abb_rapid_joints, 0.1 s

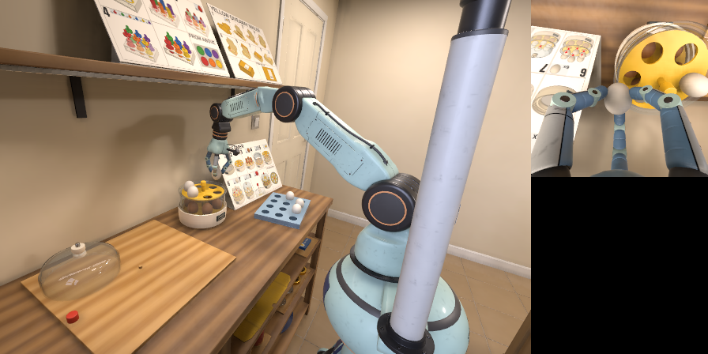R joints 14 49 53 2 66 -75, 668 -159 192, 12 -2 -99, 49 87 4, 35, tips 0 -28 146, 20 12 146, -22 13 146. Torso joints 317. Base. Camera 21 619 540, 43 -83 -34, -87 -49 8
MoveAbsJ [13.7,49.4,53.3,1.8,66.4,-74.9], vmax, fine, tool0;
g_MoveTo 35.2;
Set_thumb [0.0,-27.6,146.1];
Set_index [20.4,12.2,145.9];
Set_middle [-22.0,12.9,145.9];
Set_torso [317.1];
Set_base [0.0,0.0,0.0];

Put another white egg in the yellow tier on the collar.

MoveAbsJ [10.1,55.3,41.6,0.9,71.8,-70.2], vmax, fine, tool0;
g_MoveTo 20.3;
Set_thumb [0.0,-17.7,142.8];
Set_index [7.6,5.1,140.0];
Set_middle [-9.0,5.7,140.7];
Set_base [0.0,-0.2,0.0];
